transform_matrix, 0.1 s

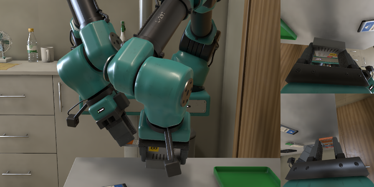R 580 -39 73, 5 55 -83, -100 9 -1, 33. L 662 44 67, -50 3 -86, -9 -100 2, 69. Camera 1297 6 345, -97 -2 -23, -2 100 1
right matrix: -0.069 -0.996 0.053 0.580 -0.829 0.086 0.553 -0.039 -0.555 -0.006 -0.832 0.073; gripper: 0.033
left matrix: 0.860 -0.087 -0.503 0.662 -0.086 -0.996 0.025 0.044 -0.503 0.022 -0.864 0.067; gripper: 0.069

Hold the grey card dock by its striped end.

right matrix: -0.069 -0.996 0.053 0.580 -0.828 0.086 0.553 -0.034 -0.556 -0.005 -0.831 0.073; gripper: 0.001
left matrix: 0.859 -0.087 -0.505 0.662 -0.086 -0.996 0.025 0.044 -0.505 0.022 -0.863 0.068; gripper: 0.059
